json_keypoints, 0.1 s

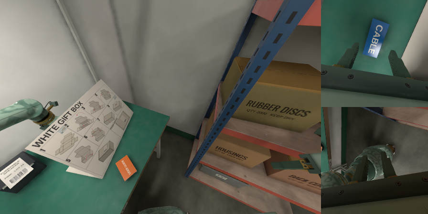R 241 -427 181, 26 42 -87, 1 -90 -43, 28. L 532 491 74, 17 -4 -98, -20 -98 0, 66. Base. Camera 152 -6 586, 71 -6 -70, -8 -100 0
{"right": {"points": [209.5, -476.9, 285.4, 240.3, -405.4, 191.0, 240.8, -448.5, 170.6]}, "left": {"points": [511.0, 496.1, 191.7, 522.9, 449.3, 73.8, 540.3, 533.6, 73.5]}, "base": [0.0, 0.0, 0.000]}

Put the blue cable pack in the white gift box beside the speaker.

{"right": {"points": [209.2, -477.1, 285.3, 240.0, -405.7, 190.9, 240.5, -448.8, 170.5]}, "left": {"points": [515.2, 500.1, 160.8, 524.4, 452.8, 42.7, 548.5, 535.4, 42.9]}, "base": [-0.1, -0.1, 0.000]}
